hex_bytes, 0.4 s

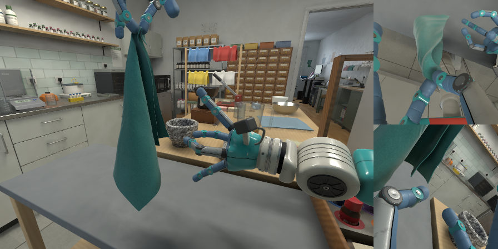R 15 129 320, -87 -2 49, 49 2 87, 26, tips 0 -19 123, 94 0 110, 0 20 123, -94 0 111. L -74 -71 295, 0 100 0, 73 0 69, 0, tips 0 4 124, 76 0 122, 0 -8 123, -83 0 119. Base. Head 0 17. Camera 1162, 0 30 95, 100 0 0

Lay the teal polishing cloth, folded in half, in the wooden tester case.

7FE81F85B82B7EA7F7CB7800800800800800800800800800800800800800800800800800800FFF800800800800800800800800800800800800800800800800800
